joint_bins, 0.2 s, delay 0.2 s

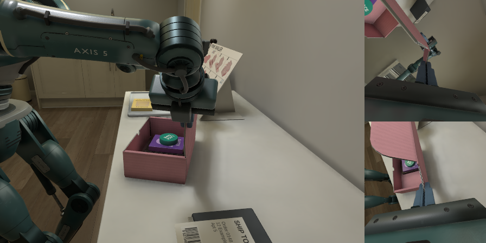R joints 93 33 -101 52 137 -75 -78, 608 -171 983, -1 64 -77, 100 0 -1, 2. L joints 53 29 -39 68 131 -68 54, 577 78 1050, 6 -100 -4, 63 0 77, 2. Torso joints 383. Base. Camera 667 -641 1179, -13 91 -39, 99 16 3

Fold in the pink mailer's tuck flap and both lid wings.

128 128 128 128 128 128 128 0 116 121 142 128 120 125 63 1 128 128 128 128
